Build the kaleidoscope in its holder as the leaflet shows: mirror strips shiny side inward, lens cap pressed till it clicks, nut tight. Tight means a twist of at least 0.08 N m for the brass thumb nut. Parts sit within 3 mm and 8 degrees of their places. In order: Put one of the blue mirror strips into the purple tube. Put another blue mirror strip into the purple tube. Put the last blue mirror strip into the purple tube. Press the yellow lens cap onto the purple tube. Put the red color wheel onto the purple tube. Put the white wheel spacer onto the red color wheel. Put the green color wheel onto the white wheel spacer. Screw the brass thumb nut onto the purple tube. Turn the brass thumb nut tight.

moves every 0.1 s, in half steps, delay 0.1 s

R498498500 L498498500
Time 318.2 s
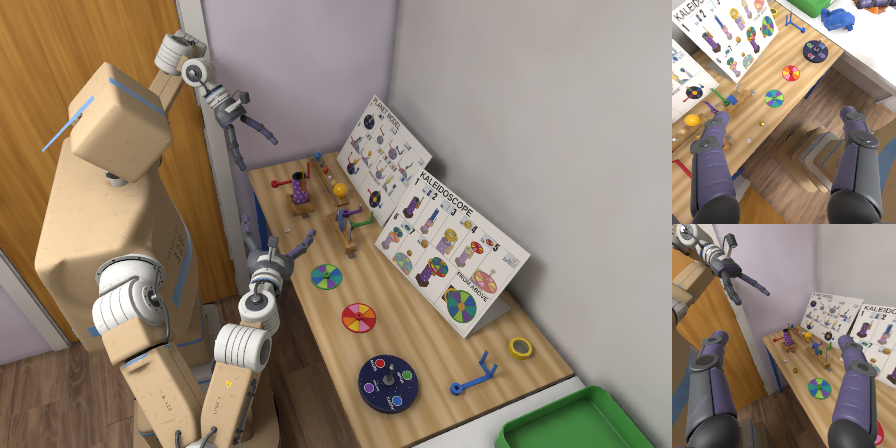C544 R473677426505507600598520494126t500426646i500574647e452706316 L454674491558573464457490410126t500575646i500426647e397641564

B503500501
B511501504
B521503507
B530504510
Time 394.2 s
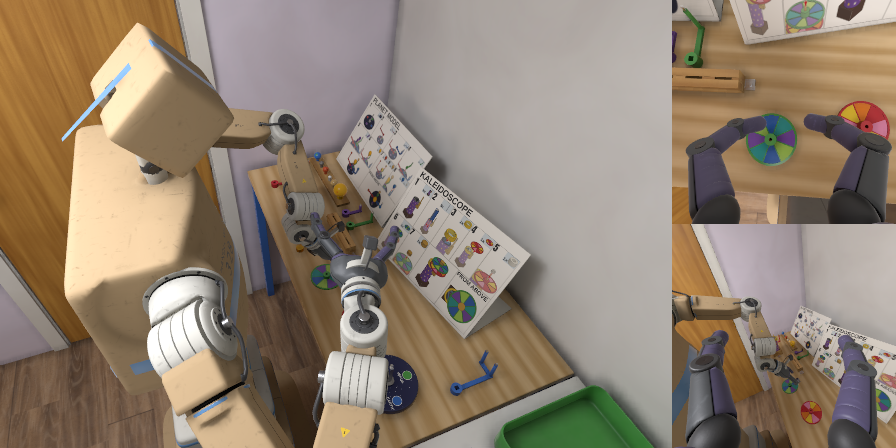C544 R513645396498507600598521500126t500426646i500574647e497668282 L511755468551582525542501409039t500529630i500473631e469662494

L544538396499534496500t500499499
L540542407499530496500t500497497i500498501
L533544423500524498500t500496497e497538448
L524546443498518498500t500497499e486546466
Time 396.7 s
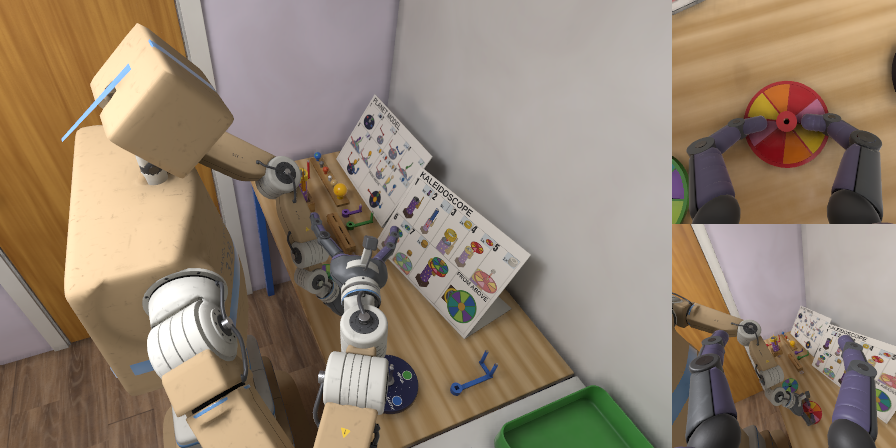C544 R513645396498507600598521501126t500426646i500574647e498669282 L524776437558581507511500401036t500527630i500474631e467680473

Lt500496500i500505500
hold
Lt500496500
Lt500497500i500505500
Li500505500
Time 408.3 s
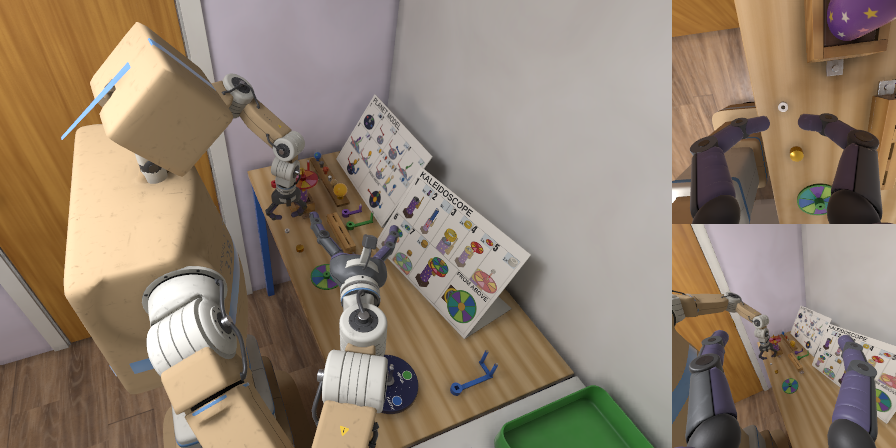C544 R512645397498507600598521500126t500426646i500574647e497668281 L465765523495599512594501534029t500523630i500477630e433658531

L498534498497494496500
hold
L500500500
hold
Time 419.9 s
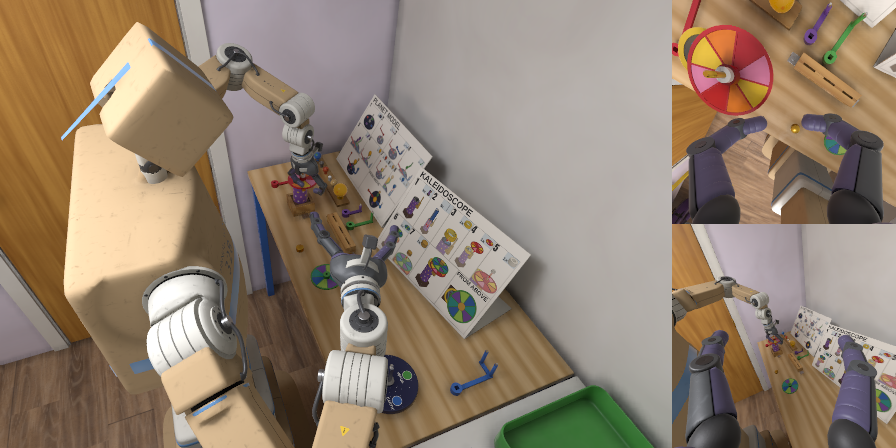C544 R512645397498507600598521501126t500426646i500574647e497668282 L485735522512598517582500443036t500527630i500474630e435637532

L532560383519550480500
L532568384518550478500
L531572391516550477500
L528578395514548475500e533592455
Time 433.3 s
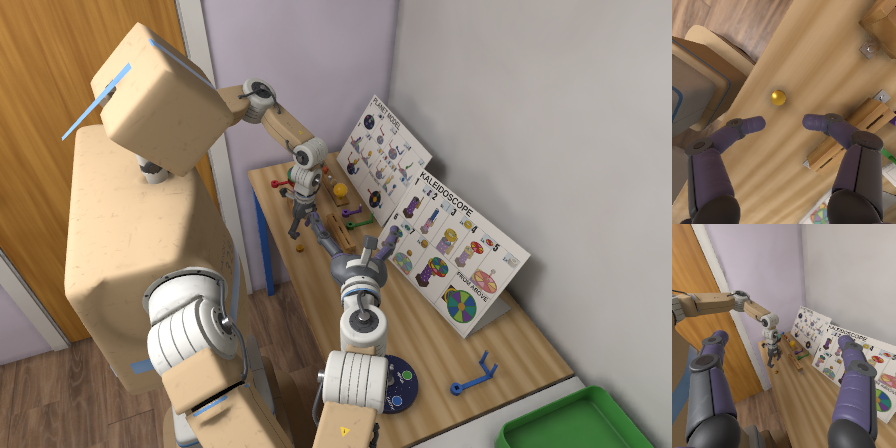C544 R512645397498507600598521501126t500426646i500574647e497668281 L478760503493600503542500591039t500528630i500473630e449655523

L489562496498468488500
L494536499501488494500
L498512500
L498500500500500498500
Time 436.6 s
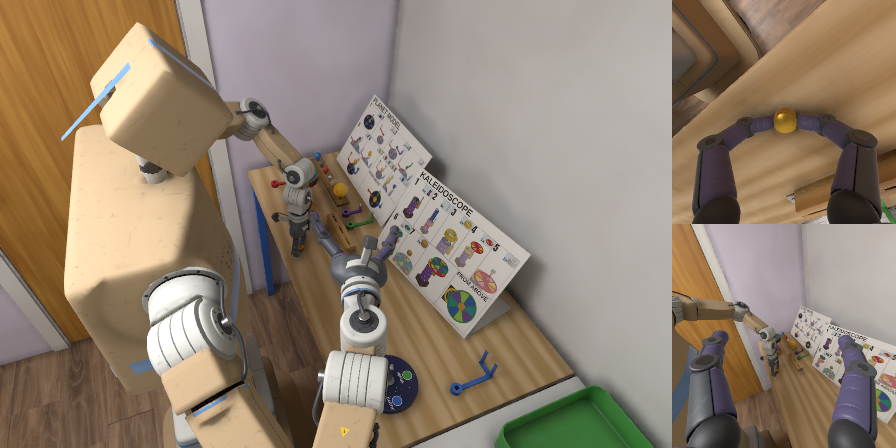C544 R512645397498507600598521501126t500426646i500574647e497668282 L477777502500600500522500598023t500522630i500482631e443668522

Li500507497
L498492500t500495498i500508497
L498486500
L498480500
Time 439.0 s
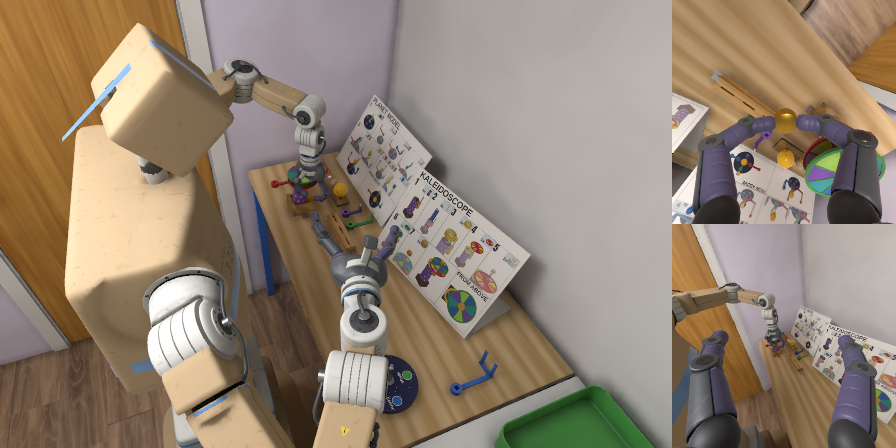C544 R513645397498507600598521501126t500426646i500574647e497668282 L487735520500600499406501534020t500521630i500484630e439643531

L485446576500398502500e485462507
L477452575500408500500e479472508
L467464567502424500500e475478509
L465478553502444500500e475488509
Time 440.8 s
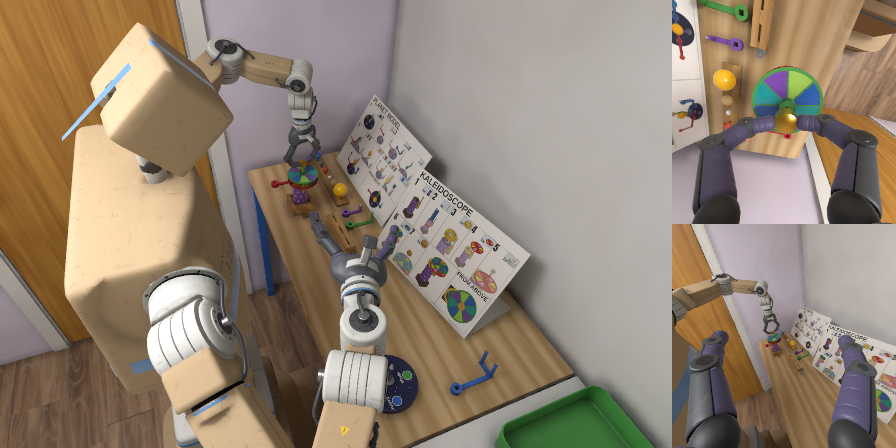C544 R512645397498507600598521501126t500426646i500574647e497668282 L479723545500600500421500439020t500521630i500484630e430633534

L497512494
L498508498
L498504498
L498504498
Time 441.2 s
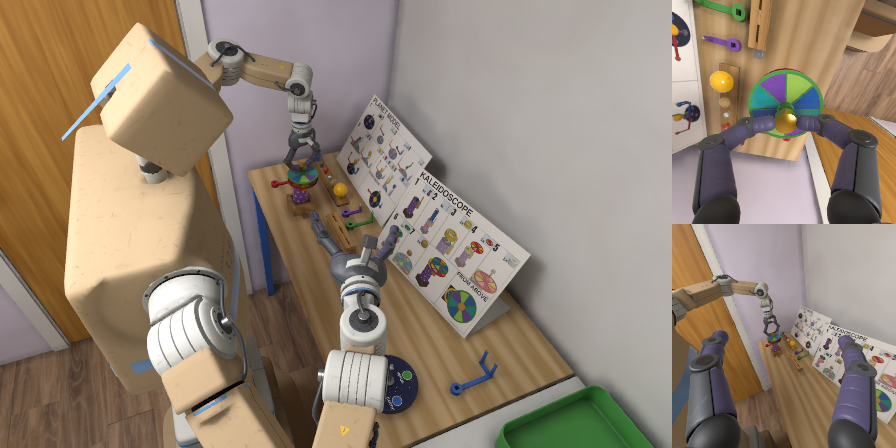C544 R512645397498507600598521501126t500426646i500574647e497668282 L479726544500600500421500439020t500521630i500484630e430634534

L498504498
L498504498
hold
hold
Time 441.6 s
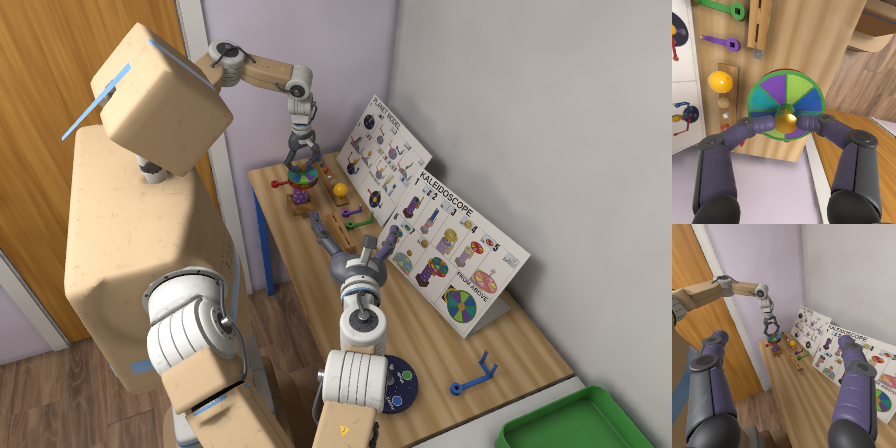C544 R512645397498507600598521501126t500426646i500574647e497668281 L478727544500600500421500439020t500521630i500484630e430635534

hold
hold
hold
L499494496
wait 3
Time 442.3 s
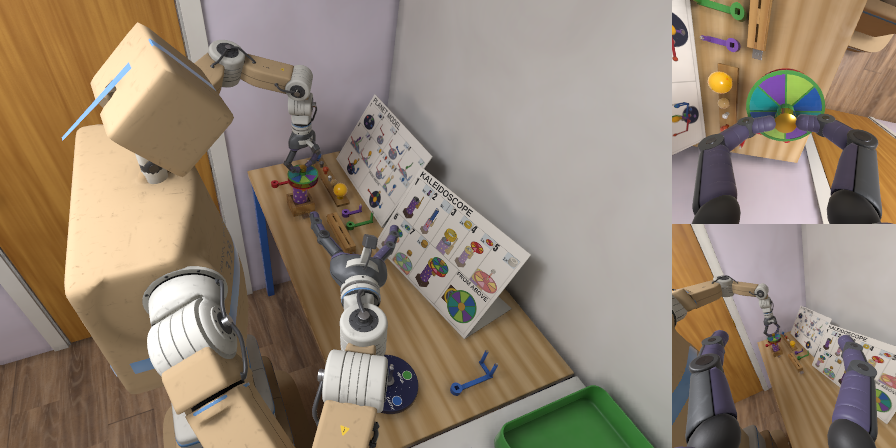C544 R512645397498507600598521501126t500426646i500574647e497668281 L478727544500600500421500439020t500520630i500484630e430635534

L497496496t500493497i500510495
L497498496
hold
L498498498500504500500i500511495
L498498498500522500500
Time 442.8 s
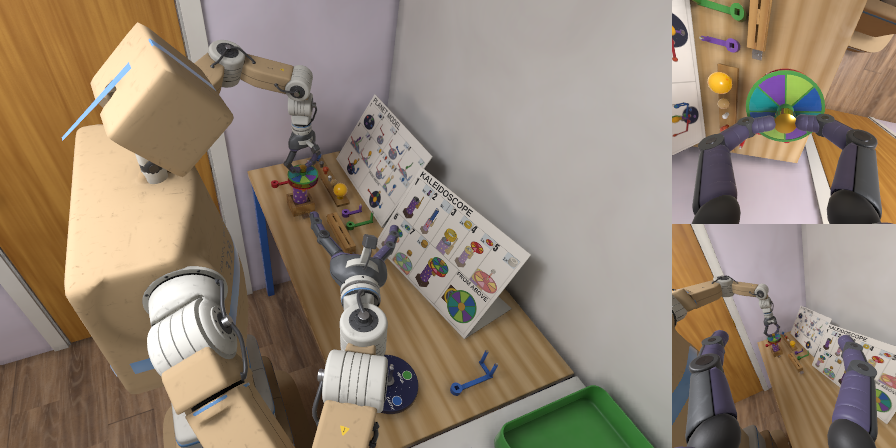C544 R512645397498507600598521501126t500426646i500574647e497668281 L478727543500600500421500439020t500520630i500484630e430635534

L498498498500548500500
L497496496500580500500
L497496496500608500500
L495498497500620500500
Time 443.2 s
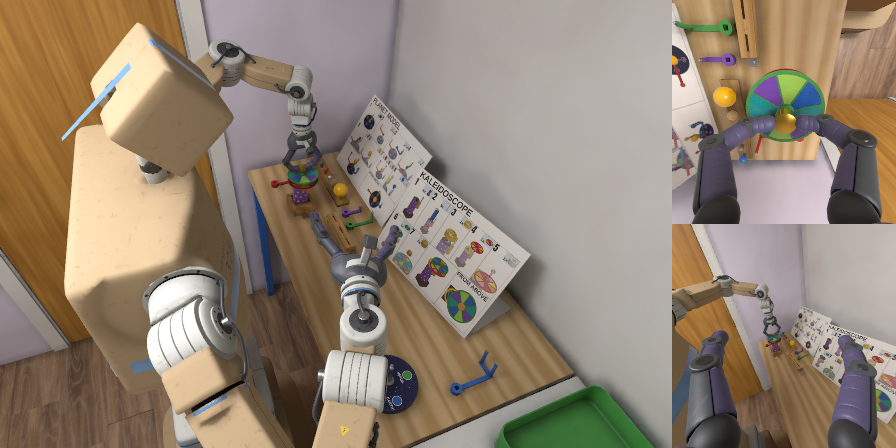C544 R512645397498507600598521501126t500426646i500574647e497668281 L478728543500600500406500467019t500520630i500484630e430635534

L497498496500622500500
L497498496500620500500
L495498497500624500500e508500497
L496498499500624500500
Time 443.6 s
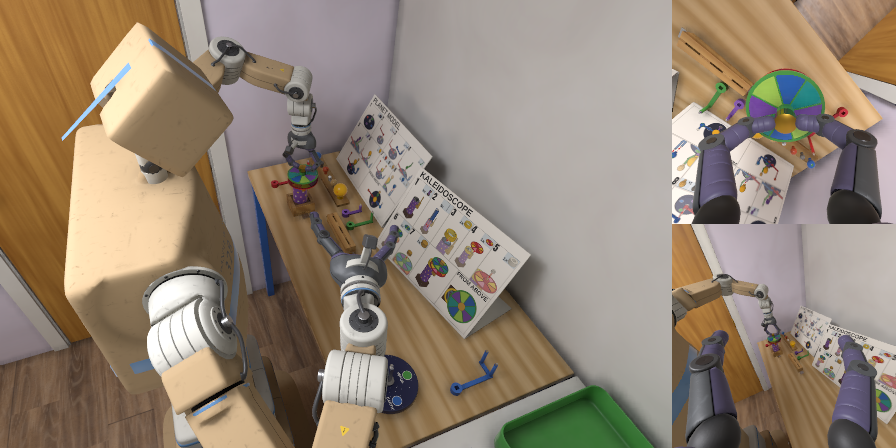C544 R512645397498507600598521501126t500426646i500574647e497668282 L478728543500600500413500549019t500520630i500484630e431633534

L496498499500624500500e504506499
L496496499500622500500
L496498499500622500500e504504499
L496498499500624500500
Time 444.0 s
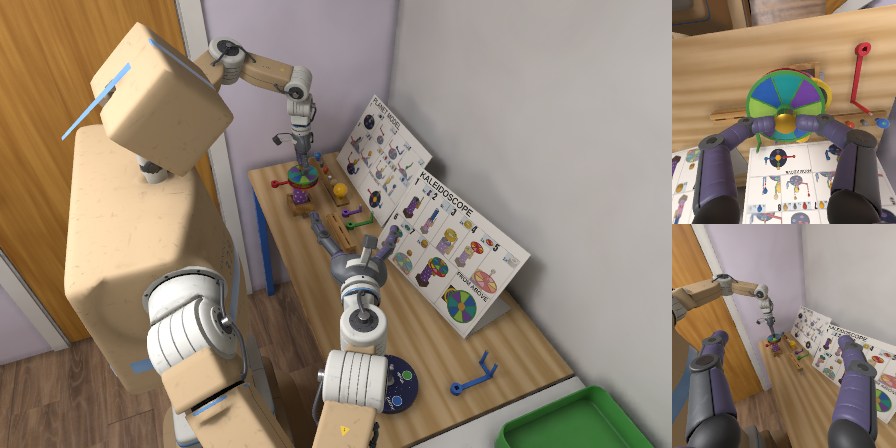C544 R512645397498507600598521501126t500426646i500574647e497668281 L478728543500600499481500598019t500520629i500484630e430633534

L496498499500622500500e502502500
L496498501500622500500
L496498501500624500500e504504499
L498496500500622500500
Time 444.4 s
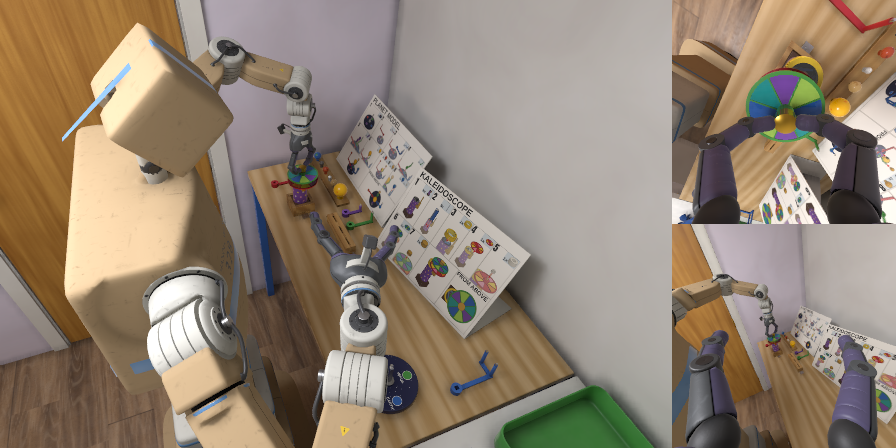C544 R512645397498507600598521501126t500426646i500574647e497669282 L477728543500600499562501578019t500520629i500484630e430633534

L498498500500622498500e502504500
L498498500500624498500
L498498500500624500500e504504499
L500498500500622500500
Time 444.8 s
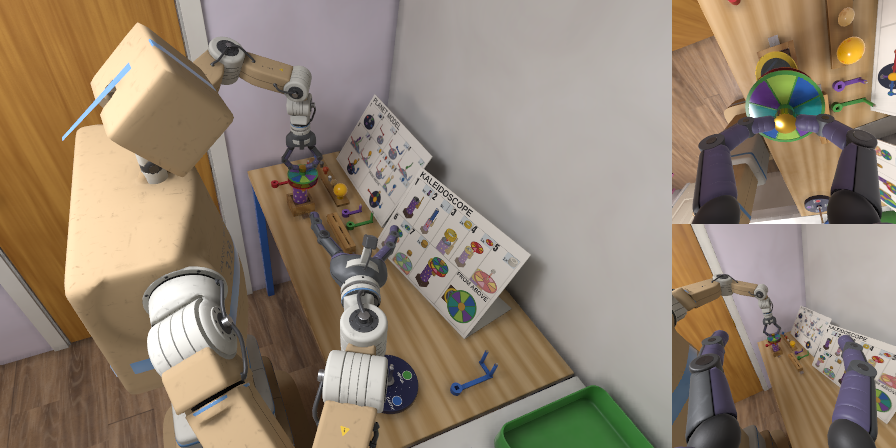C544 R512645397498507600598521501126t500426646i500574647e497668281 L477728544500600499600500503019t500520629i500484630e430633534

L500498500500616500500e506504499
L500496500500600500500
L500498498500574500500
L500498498500542498500
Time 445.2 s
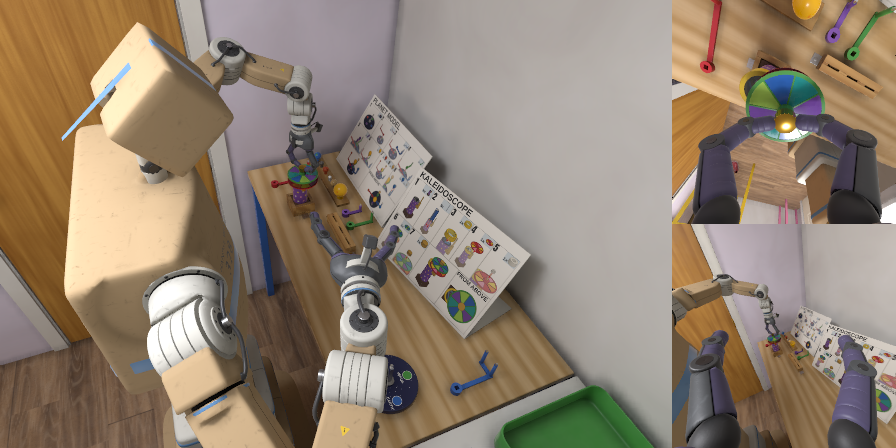C544 R512645397498507600598521501126t500426646i500574647e497668281 L478728544499600500567500426019t500520630i500484630e431633534

hold
hold
hold
hold
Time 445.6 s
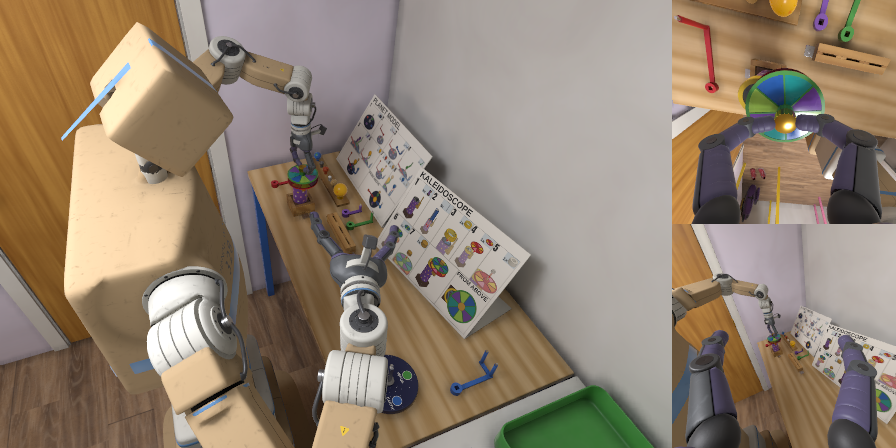C544 R512645397498507600598521501126t500426646i500574647e497668281 L478728544500600500557500418019t500520630i500484630e430633534

Lt500495498i500508496
L498498498500494500500t500498500i500503499
L498498498500480500500t500501500i500499500
L498498498500462500500t500503500i500497500
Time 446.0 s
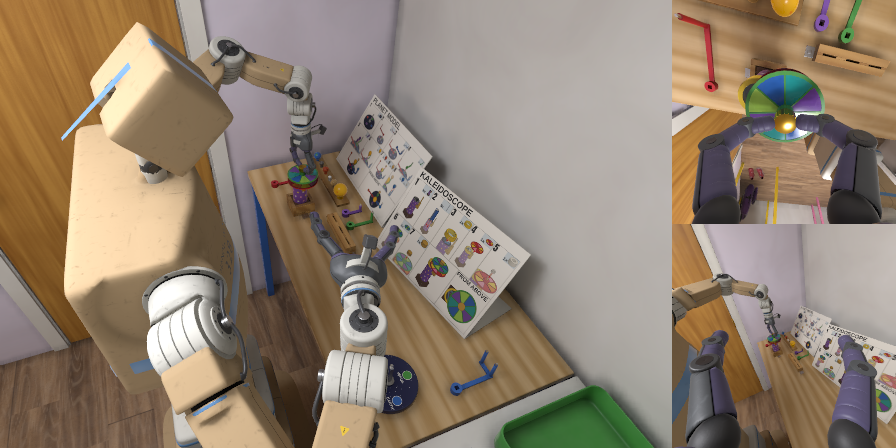C544 R512645397498507600598521501126t500426646i500574647e497668282 L478728544500600499560500420020t500520630i500483630e430633534

L497500496500428500500t500505500i500495500
L497500496500398500500t500506500i500492500
L497500494500380502500t500503500i500494500
L497498496500378502500i500497500
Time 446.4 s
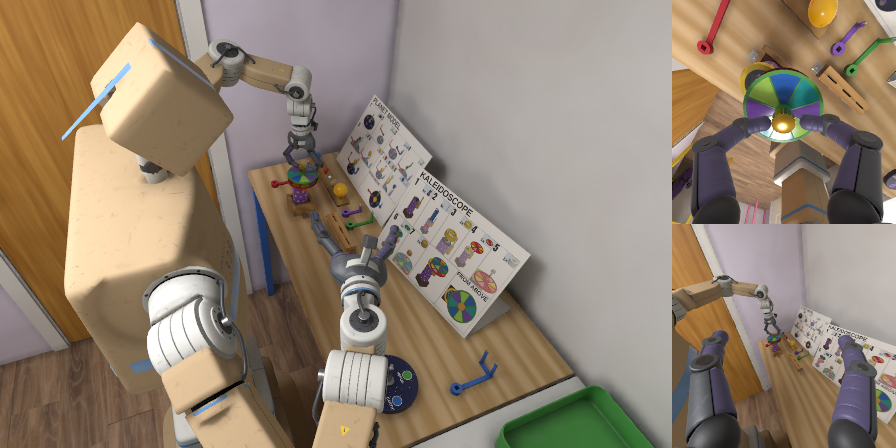C544 R512645397498507600598521501126t500426646i500574647e497668282 L478728544500600499593500464032t500526630i500477631e430635534

L499498496502380500500t500499500
L500498498502380500500
L498498498500378500500e504502499
L498496498500378500500
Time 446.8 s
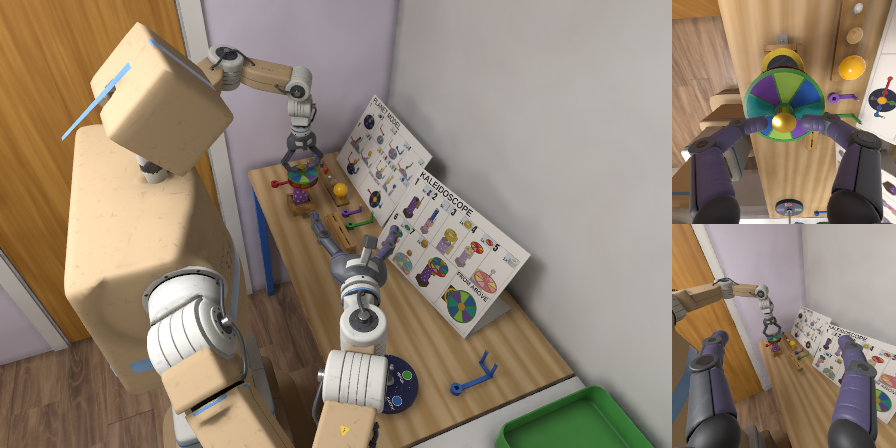C544 R512645397498507600598521501126t500426646i500574647e497668281 L478728543500600500588500547033t500525630i500475631e429638535

L500496498500378500500e508496497
L498496498500378500500
L500496500500378500500e508500497
L496498499500380500500e504496499
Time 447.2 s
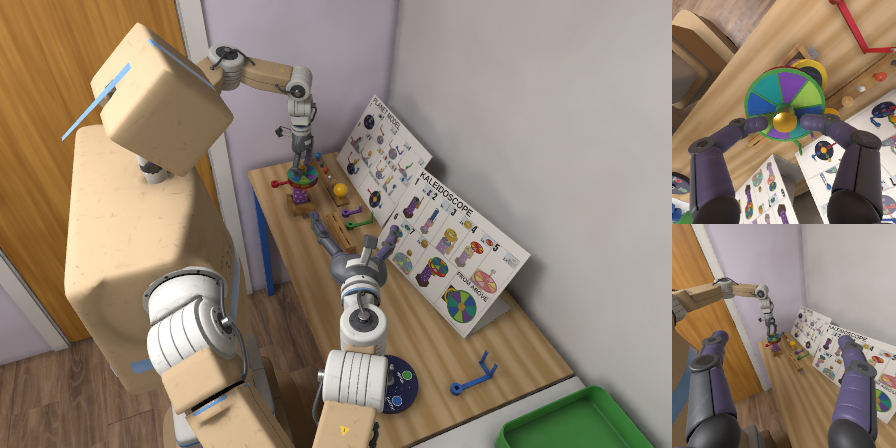C544 R512645397498507600598521501126t500426646i500574647e497668282 L478728543500600500522500598033t500525630i500475631e429638534

L498498498500380500500
L498498498500378500500e504502499
L498498498500378500500
L498496498500378500500e504498499
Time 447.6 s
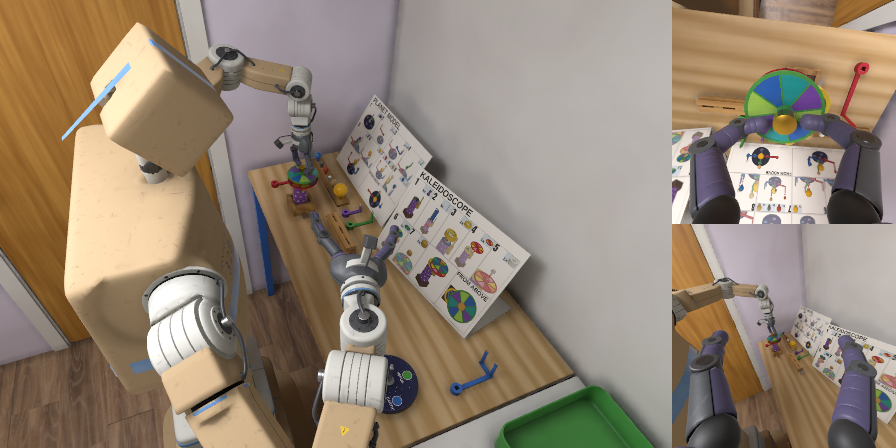C544 R512645397498507600598521501126t500426646i500574647e497669282 L478728544500600500432500574033t500525630i500475631e429638534

L498496498500380500500
L498496498500380500500e504500499
L498498498500380500500e504496501
L498498498500382500500
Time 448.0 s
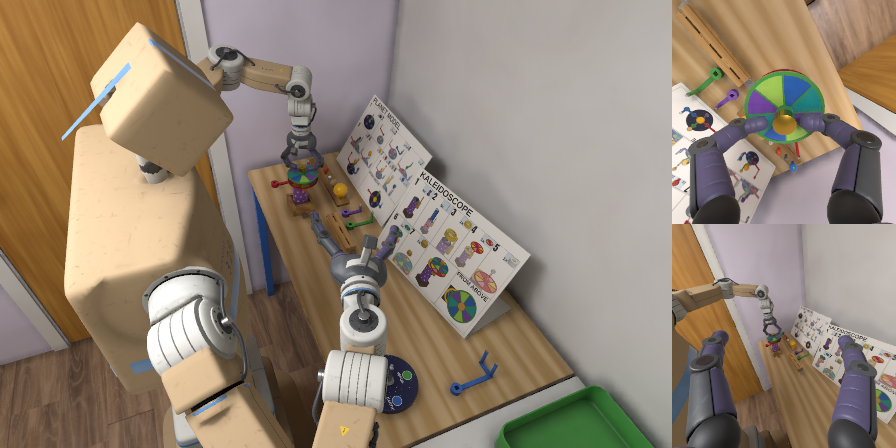C544 R512645397498507600598521501126t500426646i500574647e497668281 L478728544500600500400500508033t500525630i500475631e429638534

L498496498500402500500
L496498499500424500500e502502500
L498498498502460500500
L500496498502484500500
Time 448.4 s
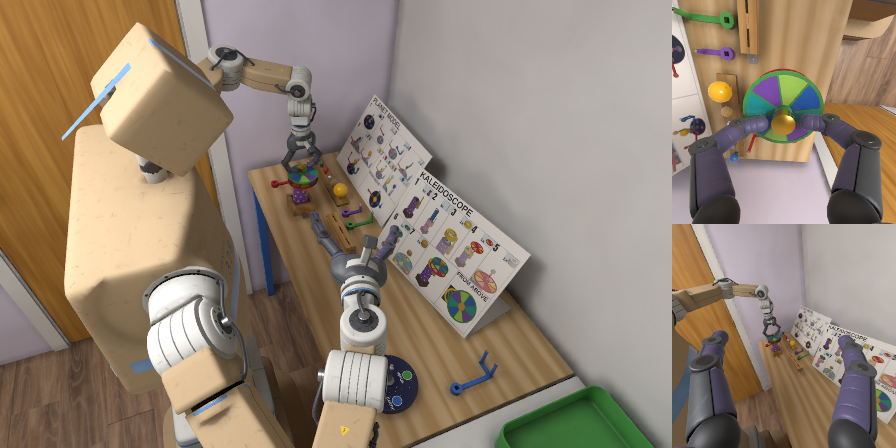C544 R512645397498507600598521501126t500426646i500574647e497668282 L478728544500600500415500447033t500525630i500475631e429639535

L498496498500498500500
L498496498
hold
Lt500495500i500505500
hold
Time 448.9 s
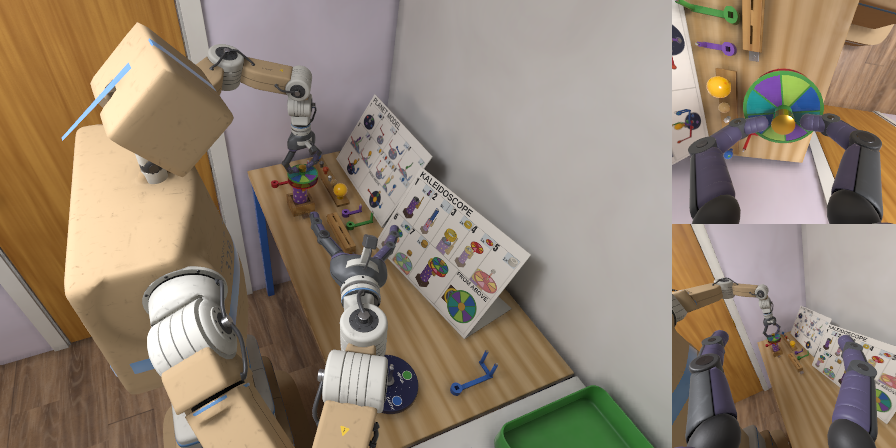C544 R512645397498507600598521501126t500426646i500574647e497668281 L478728544500600500416500445033t500525630i500475631e429638535

Li500505500
Lt500497500i500505500
Li500505500
Lt500498500i500500499
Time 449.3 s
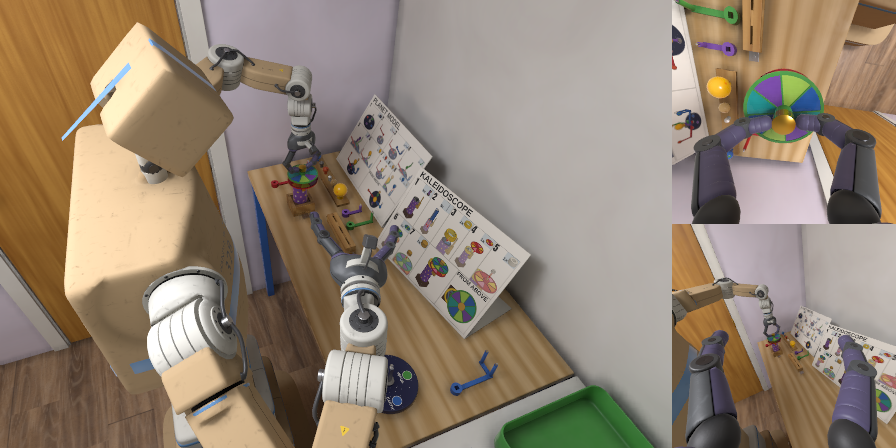C544 R512645397498507600598521501126t500426646i500574647e497668281 L478728544500600500416500445023t500520630i500481631e429638534

Lt500501499i500502498
Lt500499498i500506497
Lt500496497i500511495
hold
L498496498500504500500t500494498i500510496
